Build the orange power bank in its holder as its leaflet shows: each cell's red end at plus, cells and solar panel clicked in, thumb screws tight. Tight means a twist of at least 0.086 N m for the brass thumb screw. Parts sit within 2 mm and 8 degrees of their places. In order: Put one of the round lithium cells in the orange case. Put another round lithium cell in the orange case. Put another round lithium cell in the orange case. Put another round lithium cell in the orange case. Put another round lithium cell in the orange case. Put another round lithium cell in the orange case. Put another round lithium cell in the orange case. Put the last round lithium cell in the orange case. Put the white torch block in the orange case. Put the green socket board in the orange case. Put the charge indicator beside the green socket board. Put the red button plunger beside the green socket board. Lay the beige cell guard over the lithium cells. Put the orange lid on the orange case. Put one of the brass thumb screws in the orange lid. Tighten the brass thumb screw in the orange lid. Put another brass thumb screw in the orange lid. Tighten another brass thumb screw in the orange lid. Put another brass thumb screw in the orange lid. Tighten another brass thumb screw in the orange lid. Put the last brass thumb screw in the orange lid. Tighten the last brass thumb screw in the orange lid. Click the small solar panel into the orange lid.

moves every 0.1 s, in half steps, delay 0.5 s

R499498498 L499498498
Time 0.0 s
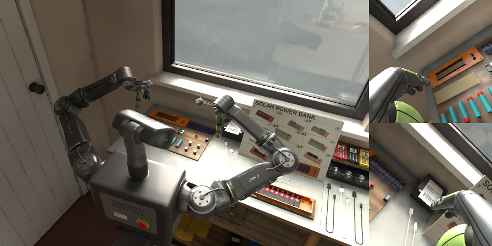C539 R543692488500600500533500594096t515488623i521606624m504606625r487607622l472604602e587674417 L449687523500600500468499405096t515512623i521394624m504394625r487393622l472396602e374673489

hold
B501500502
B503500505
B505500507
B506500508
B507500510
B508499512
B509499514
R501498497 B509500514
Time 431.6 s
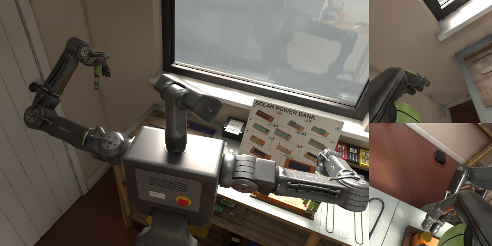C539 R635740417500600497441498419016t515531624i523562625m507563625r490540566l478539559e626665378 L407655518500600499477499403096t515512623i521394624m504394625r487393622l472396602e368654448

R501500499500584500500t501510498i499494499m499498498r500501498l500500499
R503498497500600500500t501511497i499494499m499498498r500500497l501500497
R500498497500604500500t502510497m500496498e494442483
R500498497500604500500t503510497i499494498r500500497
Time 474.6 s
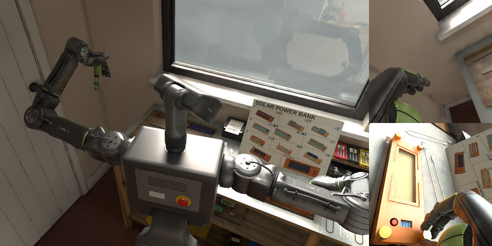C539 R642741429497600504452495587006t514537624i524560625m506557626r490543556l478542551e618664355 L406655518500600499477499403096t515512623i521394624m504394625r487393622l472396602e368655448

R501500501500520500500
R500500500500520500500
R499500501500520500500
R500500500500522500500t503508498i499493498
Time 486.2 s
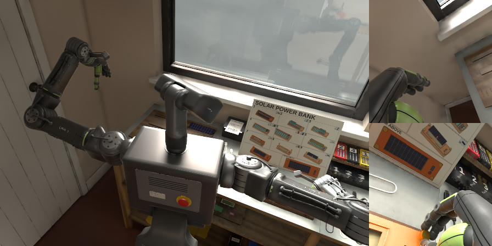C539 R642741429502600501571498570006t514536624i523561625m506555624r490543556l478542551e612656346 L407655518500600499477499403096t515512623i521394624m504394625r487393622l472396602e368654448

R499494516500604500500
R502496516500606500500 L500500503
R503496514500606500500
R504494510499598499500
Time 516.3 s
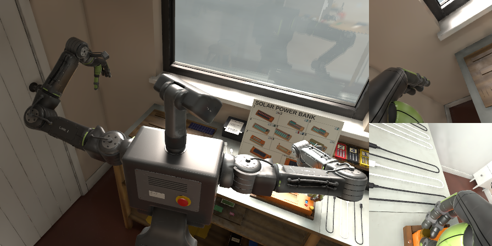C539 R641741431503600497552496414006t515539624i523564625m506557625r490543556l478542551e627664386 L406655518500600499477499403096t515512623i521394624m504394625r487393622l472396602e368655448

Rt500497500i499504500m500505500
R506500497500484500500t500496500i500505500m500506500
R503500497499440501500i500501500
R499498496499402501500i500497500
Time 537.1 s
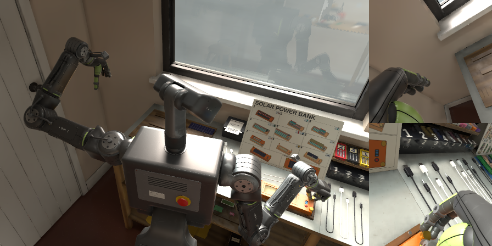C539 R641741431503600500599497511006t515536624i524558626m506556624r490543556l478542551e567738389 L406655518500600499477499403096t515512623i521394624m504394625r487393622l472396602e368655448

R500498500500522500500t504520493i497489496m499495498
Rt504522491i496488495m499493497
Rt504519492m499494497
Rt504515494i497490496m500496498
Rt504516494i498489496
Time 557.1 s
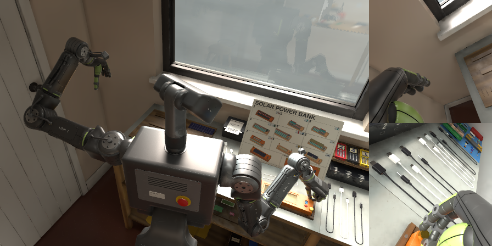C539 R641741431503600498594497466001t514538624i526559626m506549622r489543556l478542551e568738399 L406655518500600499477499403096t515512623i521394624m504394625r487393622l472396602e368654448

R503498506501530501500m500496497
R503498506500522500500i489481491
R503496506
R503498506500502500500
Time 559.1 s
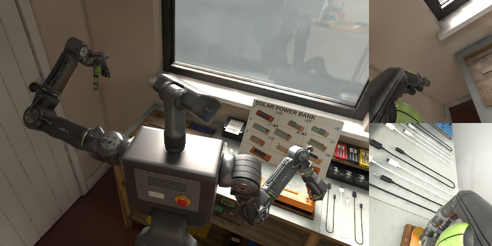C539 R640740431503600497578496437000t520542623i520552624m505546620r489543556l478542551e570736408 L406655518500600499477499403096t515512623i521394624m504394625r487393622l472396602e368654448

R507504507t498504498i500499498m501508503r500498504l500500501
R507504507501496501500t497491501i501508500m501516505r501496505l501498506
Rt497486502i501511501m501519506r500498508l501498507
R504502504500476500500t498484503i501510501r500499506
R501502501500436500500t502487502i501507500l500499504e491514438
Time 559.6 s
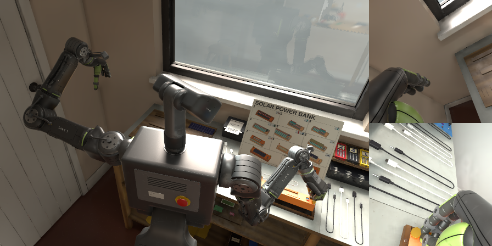C539 R640740431503600497578496437000t518544622i522553625m505545620r490543556l478542551e570736408 L406655518500600499477499403096t515512623i521394624m504394625r487393622l472396602e368654448

R500502497500408500500t501495501i500502500r500500502l500500502
R500498494500398500500t501500500i500499500l500500501
R500498494503396500500e503496397
R501500496503396500500t500503500
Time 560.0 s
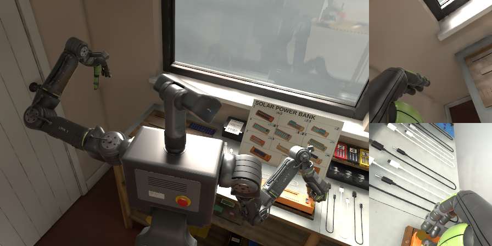C539 R641740432503600498582497443016t514532624i523563625m506563625r490540564l479540558e570736407 L406655518500600499477499403096t515512623i521394624m504394625r487393622l472396602e368654448

R501500496500398500500
R503500497500398500500
R503498497503416500500
R503498497503456500500
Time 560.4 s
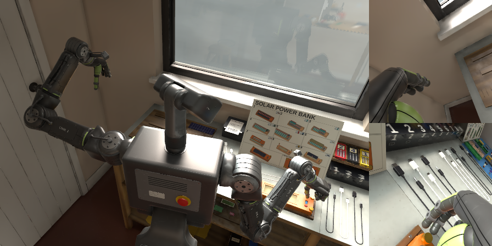C539 R641741432503600499599498513022t515528625i524565625m506564625r490540566l479539560e570737387 L406655518500600499477499403096t515512623i521394624m504394625r487393622l472396602e368654448

hold
hold
hold
hold
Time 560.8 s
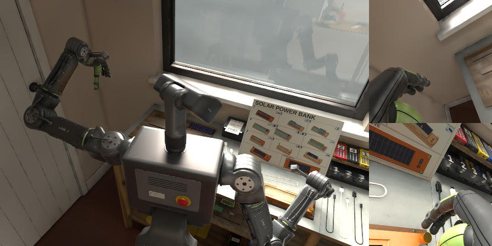C539 R641741431502600501566498575020t515530625i524564625m506564625r490540566l479539560e577732369 L406655518500600499477499403096t515512623i521394624m504394625r487393622l472396602e368654448

hold
R500502500
hold
hold
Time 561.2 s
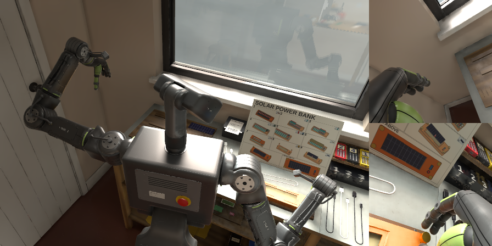C539 R641741431502600501562498578020t515530625i524564625m506564625r490540566l479539560e578731369 L406655518500600499477499403096t515512623i521394624m504394625r487393622l472396602e368654448

hold
Rt500506500i500495500m500495500
R500500497500502500500
Rt500506500i500495500m500495500
R501500499500504500500t500501500i500494500m500495500
Ri500499500m500495500
R500500500500508500500t500503499i499498499m500499499
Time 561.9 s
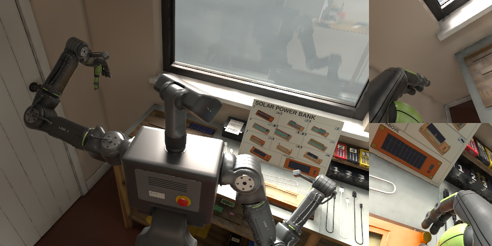C539 R641741431502600501563498578018t515531625i524563625m506564625r490540566l479539560e577731368 L406655518500600499477499403096t515512623i521394624m504394625r487393622l472396602e368654448

R499500499499534501500t501513496i499495498m500497498r500500499l500500499
R497500500499564501500t501520493i498491497m500494496r500500497l501500497
R499498501500576500500t502520493i498490496m499492496
R500498503501572499500t503520493i497488496m499491496r500500497
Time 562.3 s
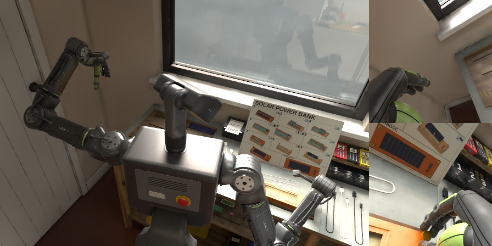C539 R641741431502600502564497577010t515533625i524559626m506558626r490540566l479539560e577731369 L406655518500600499477499403096t515512623i521394624m504394625r487393622l472396602e368654448

R501498501499546499500t506522491m499489494r500500497l501500498
Rt508516494i498492497m500491496l500500498
R503498497500502500500t510519493i498492497m500490495r500500497l500500498
Rt511521492i498491496m500489495r500501497l500500498
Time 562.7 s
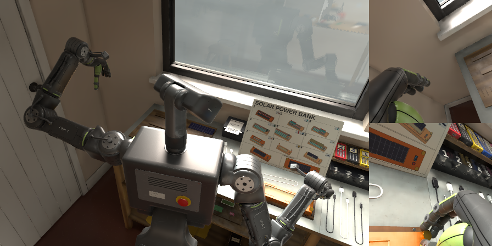C539 R641741431502600501589498545006t513537624i524559625m506558625r490540563l479539557e572735376 L406655518500600499477499403096t515512623i521394624m504394625r487393622l472396602e368654448

Rt511524490i498489496m499488494l500501498
R501498499500504500500r500501497l500501498
R501498499500518500500t511524490l500501498
R501496499500530500500i496488495m500491495r500501498l500501498
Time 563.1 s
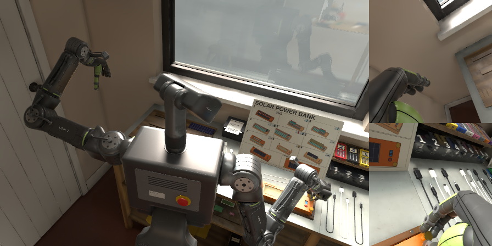C539 R641741431503600500596497527006t510537624i524557625m506558625r490540560l479539555e570737381 L406655518500600499477499403096t515512623i521394624m504394625r487393622l472396602e368654448

R501496499500524500500
Rt512523491m500491496r500502499l500501499
R501498499
hold
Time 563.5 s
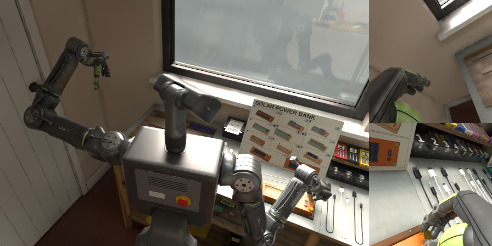C539 R641741431503600500598497521003t511538623i525557625m505556624r490541557l478540552e570737382 L406655518500600499477499403096t515512623i521394624m504394625r487393622l472396602e368654448

R501498499500504500500
R501498499500518500500t513523490i496485494m500493496
R501498501500530500500
R501498501500524500500t513523490m500497499
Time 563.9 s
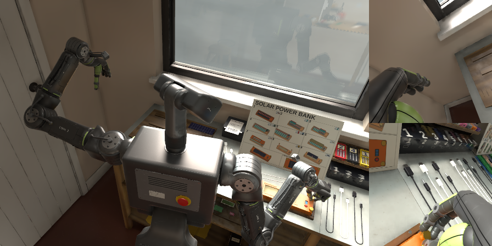C539 R641741431503600500599497511004t512538624i525558626m506556624r490543556l478542551e569737385 L406655518500600499477499403096t515512623i521394624m504394625r487393622l472396602e368654448

hold
hold
hold
R503498500499518501500
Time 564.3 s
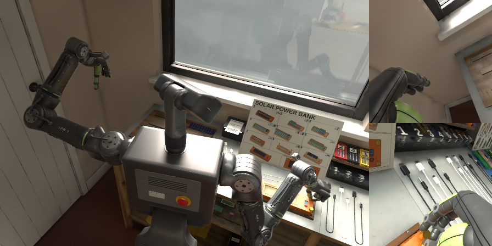C539 R641741431503600500600497499003t513538624i524559626m505553623r490543556l478542551e569738388 L406655518500600499477499403096t515512623i521394624m504394625r487393622l472396602e368654448

R501498501499532501500
R501498501500526500500
Rt513523490i496482493
hold
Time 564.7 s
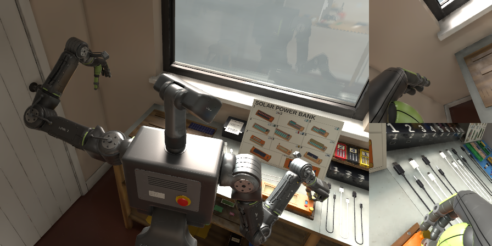C539 R641741431503600500600497496003t513538624i524559626m505554624r490543556l478542551e569738389 L406655518500600499477499403096t515512623i521394624m504394625r487393622l472396602e368654448

hold
Rt507512496i498491497m500498499
Rt499500500i500499500m500501500
Rt500498500i500502500m500503500
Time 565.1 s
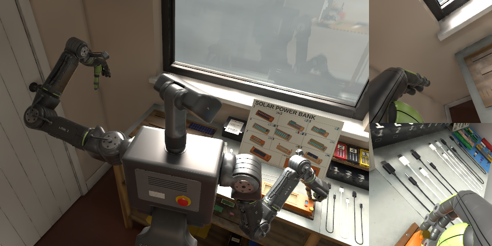C539 R641741431503600499598497480003t513538624i524560626m505553624r490543556l478542551e569738394 L406655518500600499477499403096t515512623i521394624m504394625r487393622l472396602e368654448

Rt501496500i500504500m500504500
Rt502489500i500510499m500512501r500499502l500499501
Rt503475500i499521499m500523501r500497503l501497503
Rt502474500i500521499m501531500r500498506l500499504
Rt501482500m501520501r500499504l500499503
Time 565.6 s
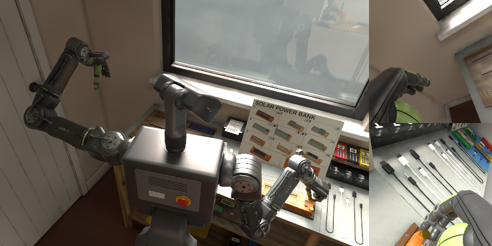C539 R641741431503600499598497480006t512536624i524561626m505554624r490543556l478542551e569738394 L406655518500600499477499403096t515512623i521394624m504394625r487393622l472396602e368654448

Rt500493500r500500503l500501504
Ri500501500m500500501r499501504l501499504
Rm500499500l501499504
Rr500500502
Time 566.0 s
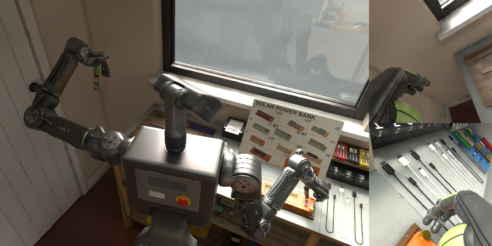C539 R641741431503600499598497480048t515515625i524580626m506577625r490540559l478539554e569738394 L406655518500600499477499403096t515512623i521394624m504394625r487393622l472396602e368654448

R499490501500498500500r500500502
R494474506r500499501
R478466520500490500500
R449470540500478500500
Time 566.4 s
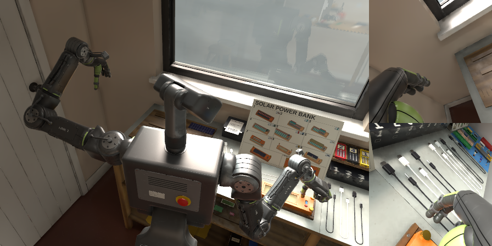C539 R641741431503600499598497480062t515508624i524585625m506586626r490541564l479539558e569738394 L406655518500600499477499403096t515512623i521394624m504394625r487393622l472396602e368654448

R421480557501468501500
R402492566500464503500
R393498569500462503500e462508505
R392500570500460503500e463508506
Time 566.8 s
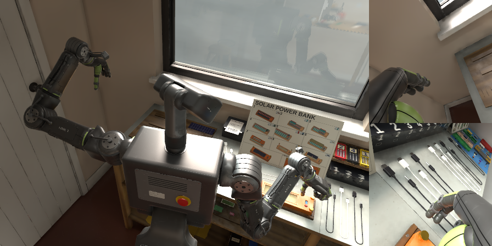C539 R638736433503600499598497483062t515508624i524585625m506585625r490540566l479539559e570737396 L406655518500600499477499403096t515512623i521394624m504394625r487393622l472396602e368654448

R392500570501460504500e463506512
R393500569501462504500e465504519
R393500572500464503500e466500523
R395500573500464503500e468498527
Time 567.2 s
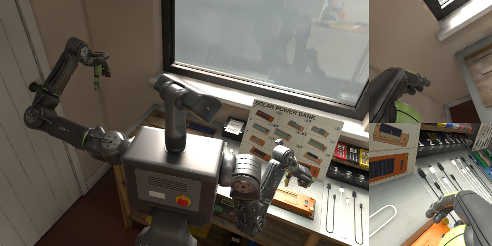C539 R618734446503600500600497509062t515508624i524585625m506585625r490540566l479539559e563739398 L406655518500600499477499403096t515512623i521394624m504394625r487393622l472396602e368654448

R395498576501464504500e468496533
R396498577501464504500
R396498577501464501500e486494540
R395498579501466501500e498492542
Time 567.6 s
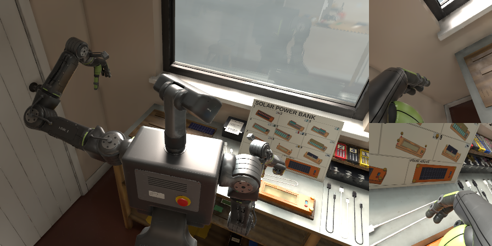C539 R594734461501600500593499536062t515508624i524585625m506585625r490540566l479539559e555740401 L406655518500600499477499403096t515512623i521394624m504394625r487393622l472396602e368655448

R400500582501468501500e506486551
R405498586501468501500e506482559
R413498594501468501500e513474569
R425500605501472501500e515466579
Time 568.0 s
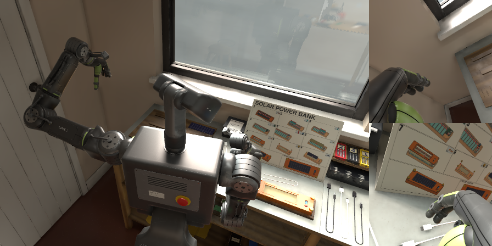C539 R570734478500600500580500560062t515508624i524585625m506585625r490540566l479539559e550739409 L406655519500600499477499403096t515512623i521394624m504394625r487393622l472396602e368654448

R442500614501478501500e519456586
R456500619501482501500e525446589
R467500622501484501500e526436587
R474504623503486500500e521428585
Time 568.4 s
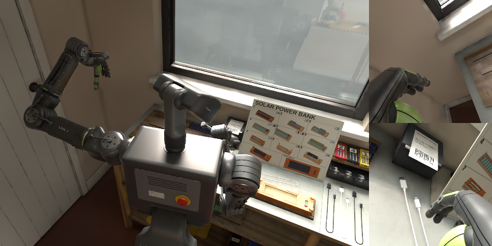C539 R549734496501600500563500578062t515508624i524585625m506585625r490540566l479539559e551735422 L406655519500600499477499403096t515512623i521394624m504394625r487393622l472396602e368654448

R478510613503488500500e512426573
R481520599504490501500e509430562
R485526578503492503500e505440549
R492526554e497454534
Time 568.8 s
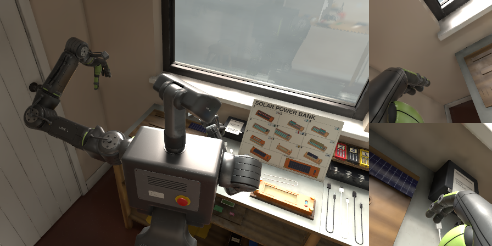C539 R537735522502600499551500586062t515508624i524585625m506585625r490540566l479539559e555723441 L406655519500600499477499403096t515512623i521394624m504394625r487393622l472396602e368654448

R497518534504498501500e495472520
R500506514e497488509
R501500501501500501500
hold
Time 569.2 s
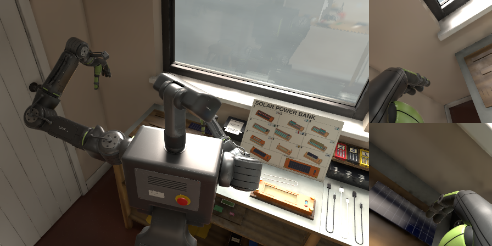C539 R533739544503600499544499590062t515508624i524585625m506585625r490540566l479539559e557708455 L406655519500600499477499403096t515512623i521394624m504394625r487393622l472396602e368655448

hold
R503498497
R501500499
R492508511e489486511
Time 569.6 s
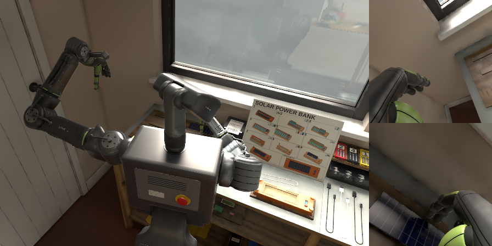C539 R532742548503600500543498590062t515508624i524585625m506585625r490540566l479539559e556704458 L406655519500600499477499403096t515512623i521394624m504394625r487393622l472396602e368654448

R482516521e480472520
R483522520e479472519
R489522511e486480511
R497514503e493490507
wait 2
